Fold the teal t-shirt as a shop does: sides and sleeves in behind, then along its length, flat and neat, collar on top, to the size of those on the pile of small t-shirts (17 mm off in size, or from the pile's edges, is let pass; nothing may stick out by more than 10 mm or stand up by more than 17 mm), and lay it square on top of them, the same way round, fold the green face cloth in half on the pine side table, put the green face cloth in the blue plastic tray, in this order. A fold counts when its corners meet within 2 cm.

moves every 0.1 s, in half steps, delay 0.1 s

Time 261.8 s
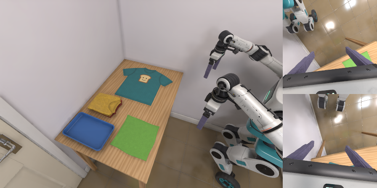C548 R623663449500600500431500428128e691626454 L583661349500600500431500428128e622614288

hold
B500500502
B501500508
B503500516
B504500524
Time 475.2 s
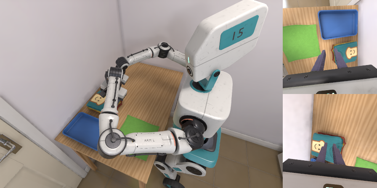C548 R448681428466593514586537466022e535620459 L454665377477597510410475537035e473613296

R570478455496500487507
R566482459496502487500e507480502
R555484464495502489500e506482500
R532490478495500491500
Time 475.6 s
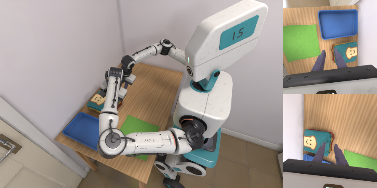C548 R463676419474596511589528464035e537616461 L454665377477597510410475537035e473613296

hold
R500502500
R500502500
hold
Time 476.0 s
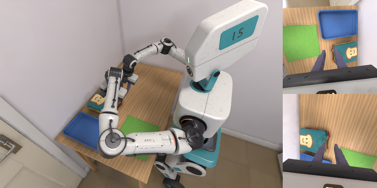C548 R467674416478597509590524463035e537615461 L454665377477597510410475537035e473613296

R500492500e499490499 L500492500e500488500
R500478500e499476499 L500478500e500474500
R500462500e499462499 L500462500e500462500
R500452500e500454497 L500452500e501456501
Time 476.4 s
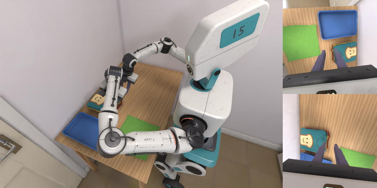C548 R467673416478597509590524463035e537613461 L454663377477597509410475537035e473610296

R500448500e500454497 L500448500e501456501
R500456500e499460499 L500456500e500460503
R500460500e499460499 L500460500e499460501
R500460500e499458499 L500460500e500458500
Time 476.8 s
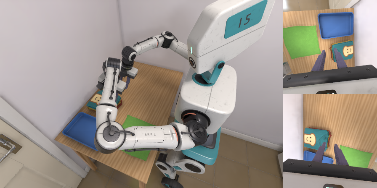C548 R467661416478597509590524463035e537603461 L454651377477597510410475537035e473600297

R500460500e500458500 L500460500e500458500
R500458500e500458500 L500460500e500458500
R500460500e500460500 L500462500e500460500
R500470500e499466501 L500470500e499464499
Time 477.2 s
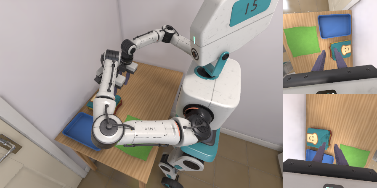C548 R467652416478597509590524463035e537594461 L454642377477597510410475537035e473591297

R500486500e499478501 L500484500e499476499
hold
hold
R500498500
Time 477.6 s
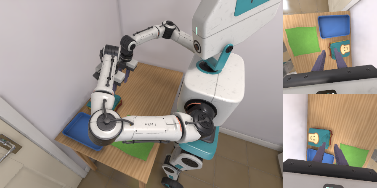C548 R467648416478597509590524463035e537589461 L454638377477597509410475537035e473586296

hold
hold
R507510493500502497500 L504512490499500499500
R517526481499502496504 L513528476497500494504
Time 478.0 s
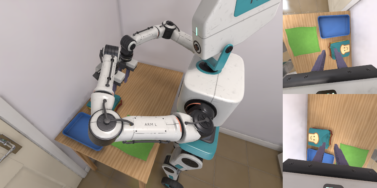C548 R467648416478597509590524463035e537589461 L454638377477597510410475537035e473586296

R525540471497500494500 L521544464497502491500
R531548465497500494500 L524552458497502494500
R533552463497502494500 L526560455497500494500
R538556461499502493500 L528564451496500493500
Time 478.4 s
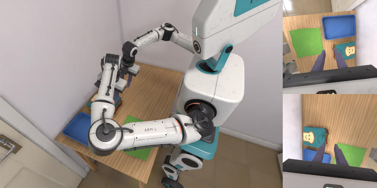C548 R472656410481598508590520462039e536592460 L458647370481598508410480538039e474591290

R541560458499500493500 L530568447496502493500
R542562454496500493500 L534570446497502491500
R542562454496500493500e488524487 L534570446499500493500e520528451
R542562454497502494503 L535570447497500494500e519524457
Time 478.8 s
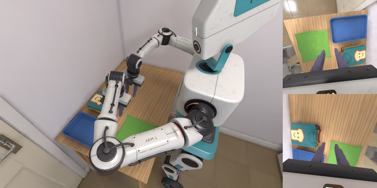C548 R481669401486599506591515461039e533599458 L465662358487599506409485539039e476598280

R542558454497502494500 L537568448496500493500
R542556457496500493500 L536566451496500493500
R543554459496500493500 L538562456497502494500
R545550457497500494503 L541562458497500494500
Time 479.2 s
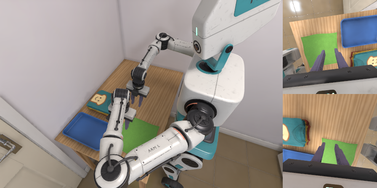C548 R489681392490599505591511460039e530605454 L471675348491599504409490539039e480604270

R548548454499500496496 L543562459497500494500
R549548453497500494500 L546562456497500494500
R548546454497500494500 L546560456497500494500
R548546457497500494500 L545556460497500494500
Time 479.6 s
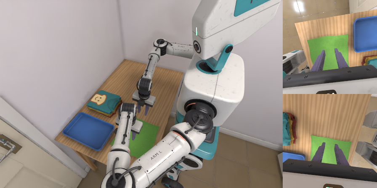C548 R501694381495600502591505460038e528612449 L482691338495600502408495540039e485610263

R545542463497500494500e492522474 L542552466497500494500
R539540468497500494500 L539548471497500494500
R532536475 L533540477499500496500
R529532481 L529534484e507504490
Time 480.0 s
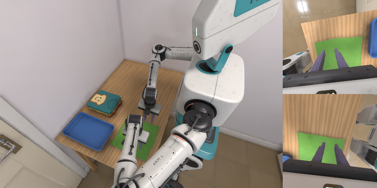C548 R510703373499600501592501460038e526618443 L491703330500600500408500540039e489614258

R524530485 L527532485
R523530486 L523528486
R519524488 L520524489
R516520490 L516520490
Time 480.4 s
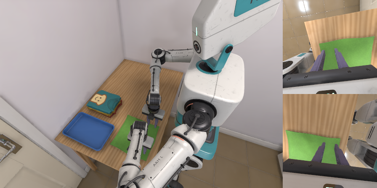C548 R516710369500600501592500460038e526622440 L497710326500600500408500540039e491616257

R511512495 L511512495
R504504499 L504504499
hold
hold
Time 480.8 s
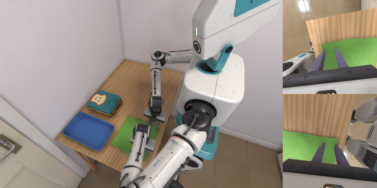C548 R518713368500600501592500460038e526624439 L500713325500600500408500540039e491617256

R500508500 L500508500
R501516499 L501514499
R501520499 L501520499
R501520499 L501522499
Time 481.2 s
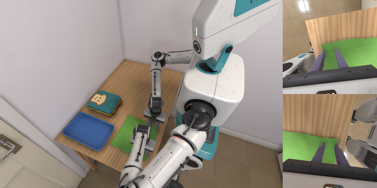C548 R518715368500600501592500460038e526625439 L500715325500600500408500540039e491618257

R501518499 L503520500
R503516500 L503516500
R503510500
L500504500500500500497
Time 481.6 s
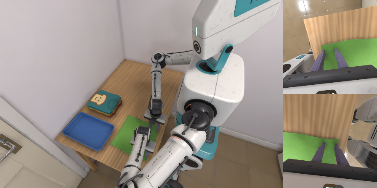C548 R519719367500600500592501460038e526628438 L500719325500600500408500540039e490619258

hold
hold
L500504500500500500509
hold
hold
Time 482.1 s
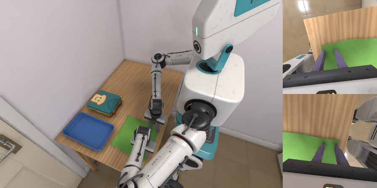C548 R519719367499600501591501460038e526628438 L500719325500600500408500540036e490619258

hold
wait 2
R500504500500500500494 L499504499501500499495
R499504501500500500490 L497504500501500499490
R497504503
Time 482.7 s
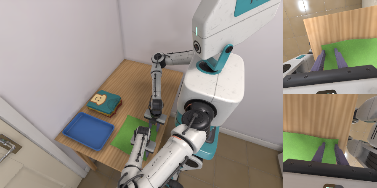C548 R519719367499600500591501460038e526628438 L500719325500600500408500540038e490619258

R497504503500500497490 L496504501500500500490
R494504503500500500490 L496504501500500500495
R494504503500500500490 L494504500500500500490
L493504501
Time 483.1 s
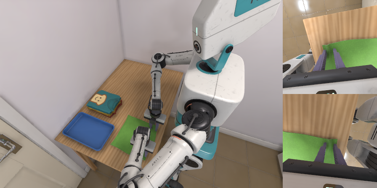C548 R518719367500600500592500460028e526628438 L500719325500600500408500540027e490619258

R494504503500500500490 L496504501500500500495
L494504500
R496504504500500500495 L494504500500498500496
hold
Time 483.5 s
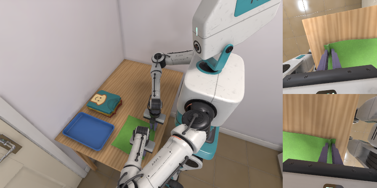C548 R517719368500600500592500460010e527628438 L499719325500600500408500540010e490619258

R494504503503500500497 L493504501500500500497
R493504504
R496504504500500500500 L493502501
R496504504
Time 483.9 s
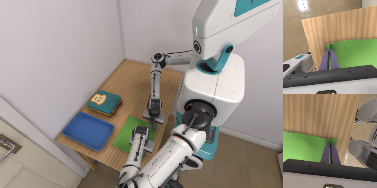C548 R517719368500600501592500460005e526627438 L498719326501600500408500540006e490619258

R496504504 L493504501
hold
R497504503
hold
hold
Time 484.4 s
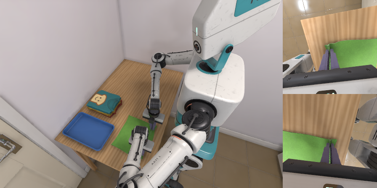C548 R516719368500600500592500460005e527627439 L498719326501600500408500540006e490619258

R493494504 L493492501
R489482505 L489482503
R487472507 L486472505
R486466505 L487466507
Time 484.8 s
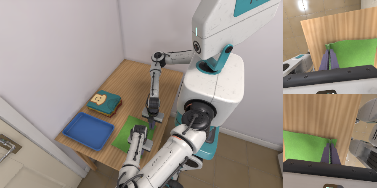C548 R515716369500600500592500460005e526626439 L496716326500600500408500540006e490618258

R484466507 L486466508
R483466508 L483468508
R481468509500500497500 L483468508497500497500
R480468508497500494500e498476507 L480468508497500494500
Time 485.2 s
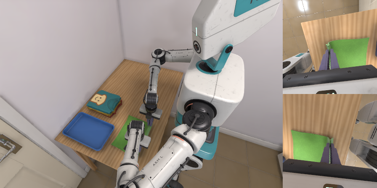C548 R511708371500600500592500460005e526622441 L493708328501600500408501540006e490616257

R479470509497500491500e500480508 L477470511496500493500
R476470509497500491500 L476470512496500493500
R474476514497500494500 L474476514497500491500e483482517
R473480515497500494500 L473480512499500493500e485486517
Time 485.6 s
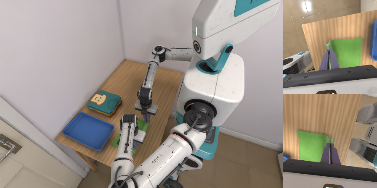C548 R506702373506600498592494460005e526618443 L488702330506600498408506540006e488613260

R474486514497500491500 L473486512497500494500
R473490512497500491500 L473490512496500493500
R473494512496500493500 L471492513496500493500
R473494512496500493500 L471494513497500491500
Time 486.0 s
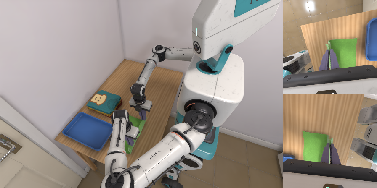C548 R500699376512599496591488460005e526618444 L481699333512599495409513539006e484611264

R473494512497502491500 L473496512496500490500
R473498512497500491500 L473498512496500493500
R473506512497500494500 L474504514496500493500
R473512512497500494500 L474510514496500493500
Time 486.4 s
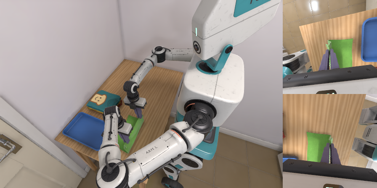C548 R495698378517598493590481461005e526619443 L476698336517598493410519539006e480611270

R474518514497500494500 L474518511497500494500
R476520512497500494500 L476524509499500493500
R479520509499500493500 L480522511499500493500
R483518508497500494500 L484518510497500494500
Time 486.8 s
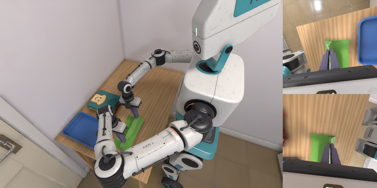C548 R489701381522597491589476461005e526622440 L471701338523597491411525539006e476613276

R491512505 L490510504
R497504503500500500500
L500500500
hold
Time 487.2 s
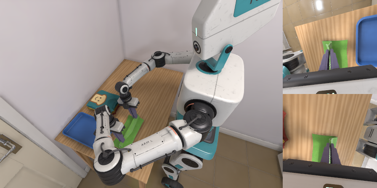C548 R487704382525596490588473462005e526625438 L468704340526596489412528538006e475614280

R500500500
R499502501
R494508503 L494506503501500501500
R490514504501500501500 L487514504501500504500
R487520507501500504500 L484522507501500504500
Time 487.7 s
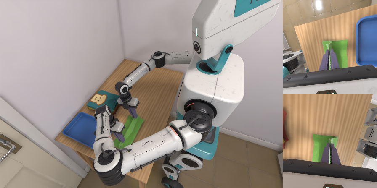C548 R487704382525596490588473461005e525625437 L468704340525596490412528538006e475615280

R486522508503500506500 L486524508501500504500
R484524507503500506500e500502494 L487524507503500506500e498502510
R487526504503500509500e500502497 L489524505504500507500
R490524504503500509500 L489524505504500510500
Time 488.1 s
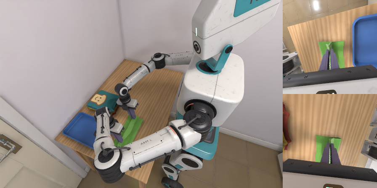C548 R484709384522597492589476461005e525626436 L465709341522597491411524539006e474616282

R493520504503500509500 L493522504503500509500
R494512503 L496512501
L499504501501500501500
hold
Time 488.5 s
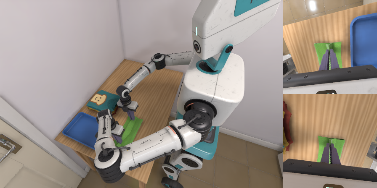C548 R482714385516598493590483461005e526627436 L463714342517598493410518539006e474617282

L500498500
hold
hold
hold
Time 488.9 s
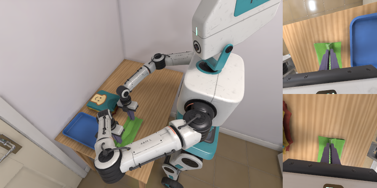C548 R482714384516598493590483461005e526627436 L463713342517598493410518539006e474617282

R503500500 L504500499
R507500499 L510502496
R510500499 L511502495
R510500499 L511500495
hold
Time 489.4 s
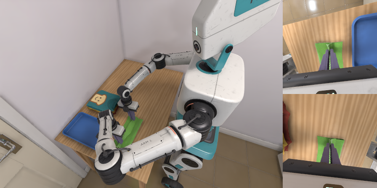C548 R483713384516598493590483461005e526627437 L465714342516598493410518539006e475617281

hold
hold
R499500501500500500509 L496500501500500500508
R494500503500500500517 L493500504500500500517
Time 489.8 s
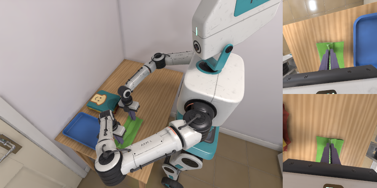C548 R484713384516598493590483461005e526627438 L465713341517598493410518539006e475617280

R491500503 L493500504
R491498503500500500517 L493498504500500500510
R491498503 L491498503
R490498504 L490498504
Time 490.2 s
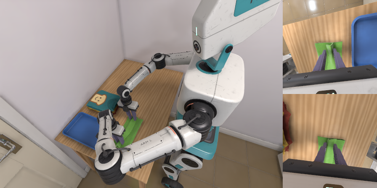C548 R482713385516598493590483461028e526627437 L464713342517598493410518539028e475617281

R490496504 L490494504
R490492504 L489490505
R490484504 L489484505
R490478504 L491480503
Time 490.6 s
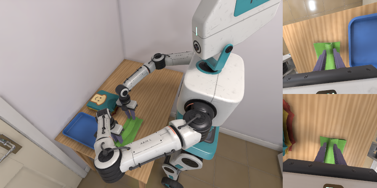C548 R480712386516598493590483461028e526627436 L462712343517598493410518539028e474617282

R494472503 L496472501
R499470499 L499468501
R500478500 L500480500
hold
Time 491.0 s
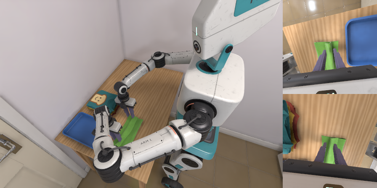C548 R479707386516599493590483461028e525624436 L460706343516598494410518539028e474615282

L500500500
hold
hold
hold
R509502489503500506492 L508502500501500507492
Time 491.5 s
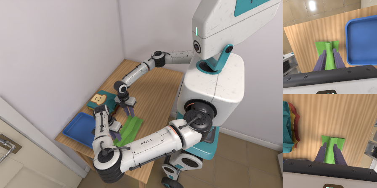C548 R479705386516599493590483461028e525624437 L460705343517598493410518539028e474614281

R519502479505500511484e500488511 L518502502504500513484
R527500474507500513500e500482511 L527500502505500514500
R529500472505500514479 L530502502507500513485
R526504472505500514500 L528502503507500513500
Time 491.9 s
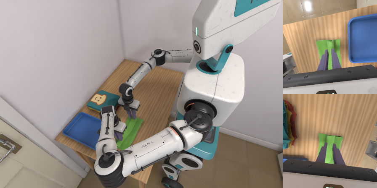C548 R482706382509600497591490460022e525621439 L464706344509600496409510540012e476614278

R522504476505500514495 L525504503507500513495
R517510481505500511500 L521510502505500511500
R513516485503500509500 L517518500503500509500
R509522489503500506500 L511524500503500509500
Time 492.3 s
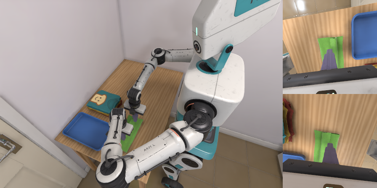C548 R487708377498600501592503460000e525620439 L470707344498600501408498540000e478615273

R506524492504500507500 L508524500504500507500
R504524496 L506522500e500504500
R501520499 L504520499e497500506
R500518500 L500516500
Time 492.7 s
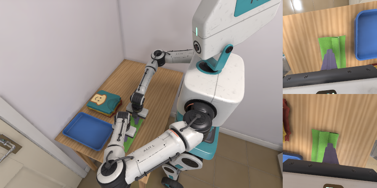C548 R489712375494600504591507460000e525622437 L472712344494600503408494540000e478616273

R500516500 L503516497500500500500
R503512500 L507514496
R504510499 L510510496
R506508497 L511508497
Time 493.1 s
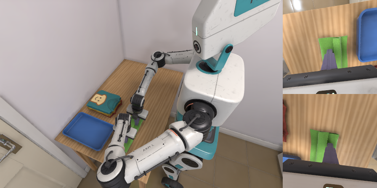C548 R489716375494600503591507460000e525624436 L473716344494600503408493540000e478617274

R506508497 L510508496
R504508499 L507508496
R501508499 L504506499
L501504499
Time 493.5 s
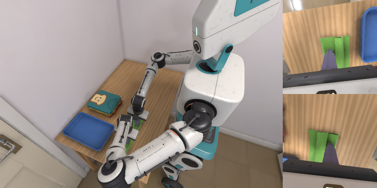C548 R490717375494600503591507460000e525625436 L475717343494600503408493540000e479618273

hold
L500502500
hold
R500502500500500500515 L500502500500500500514
hold
R497502503500500500525 L496502501500500500522
R493500504 L491500503
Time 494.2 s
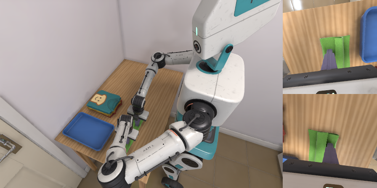C548 R490718375494600503591507460000e525625436 L475718343494600503408493540004e479618273

R487500507500500500534 L490500504500500500509
R484502507 L486502505
R487502507500500500540 L489502505500500500508
R490500504500500500539 L489500505
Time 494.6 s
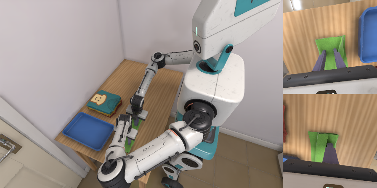C548 R488717376494600503592507460000e525625436 L473717344494600503408493540031e478618274

R491500503500500500527 L490500504500500500508
R491502503 L490500504
R491502505500500500509 L490500504501500501508
R489502505 L489500505
